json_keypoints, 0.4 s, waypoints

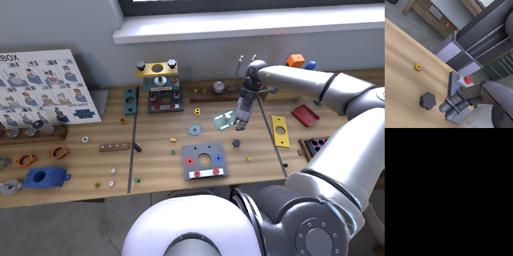R 384 -229 84, 0 0 -100, -91 41 0, 27, tips 13 20 104, 20 60 106, 5 59 105, -9 34 56. Base. Head -6 63. Camera 115 -9 614, 45 -4 -89, -10 -99 0
{"arm": {"points": [384.6, -228.6, 203.8, 405.9, -238.4, 83.8, 362.6, -218.9, 83.9], "thumb": [13.0, 19.5, 104.0], "index": [19.6, 59.8, 105.5], "middle": [5.3, 59.4, 105.3], "ring": [-8.5, 33.6, 55.9]}, "base": [0.0, 0.0, 0.000], "head": [-0.100, 1.098]}

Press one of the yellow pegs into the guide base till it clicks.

{"arm": {"points": [388.8, -224.5, 205.6, 412.2, -227.5, 85.6, 364.8, -221.4, 85.7], "thumb": [13.1, 19.3, 104.0], "index": [19.8, 60.2, 105.0], "middle": [5.3, 59.4, 105.7], "ring": [-8.5, 33.6, 56.2]}, "base": [0.1, 0.0, 0.000], "head": [-0.099, 1.096]}
